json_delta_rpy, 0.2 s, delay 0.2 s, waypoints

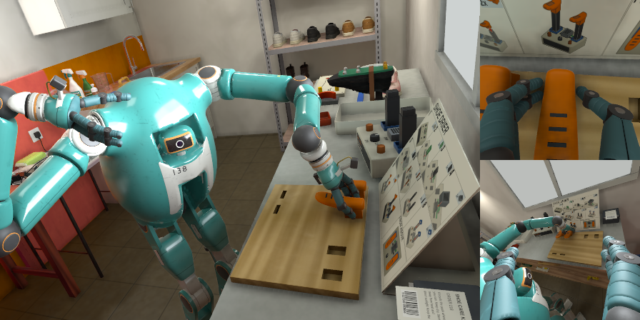R 295 -225 445, 54 76 -37, 68 -65 -34, 126, tips 0 -75 146, 12 74 147, -12 74 147. L 607 177 51, 39 19 -90, 41 -91 -1, 50, tips 0 34 145, 12 -34 146, -12 -33 146. Base. Camera 1030 -527 644, -69 57 -44, 70 69 -20

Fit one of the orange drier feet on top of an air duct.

{"right": {"position": {"x": 0.5, "y": 0.5, "z": 1.1}, "rotation": {"roll": 0.0, "pitch": 0.1, "yaw": 0.3}}, "left": {"position": {"x": 0.1, "y": 1.5, "z": -7.8}, "rotation": {"roll": 0.5, "pitch": 0.2, "yaw": -0.6}, "grip": 0.41, "thumb": {"thumb_x": 0.0, "thumb_y": 1.6, "thumb_z": 0.2}, "index": {"index_x": 0.0, "index_y": 0.3, "index_z": 0.2}, "middle": {"middle_x": 0.0, "middle_y": -0.7, "middle_z": -0.8}}, "base": {"forward": 0.1, "left": 0.1, "turn_left": 0.0}}
